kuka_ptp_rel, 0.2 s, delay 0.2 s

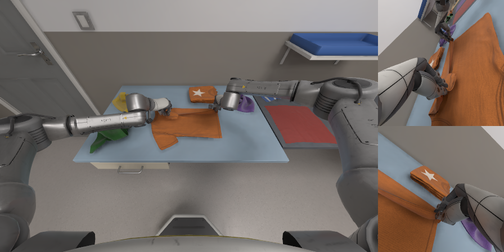R joints 76 50 -85 86 -142 49 -102, 760 -175 804, 23 0 -97, 97 -1 23, 0, tips 18 46 134, 26 55 136, 5 54 135, -11 51 131. L joints 57 56 -75 108 32 -33 28, 700 133 824, 37 0 -93, -53 82 -21, 0, tips 17 -42 135, 26 -54 136, 9 -53 136, -11 -52 131. Torso joints 644. Base. Head 0 48. Camera 135 0 1340, 67 0 -75, 0 -100 0

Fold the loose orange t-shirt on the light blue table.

R: PTP_REL {A1 -0.73, A2 -0.11, A3 0.05, A4 1.17, A5 -2.48, A6 0.97, A7 1.55}
L: PTP_REL {A1 -2.29, A2 -0.42, A3 0.74, A4 0.25, A5 -3.32, A6 0.19, A7 -0.01}
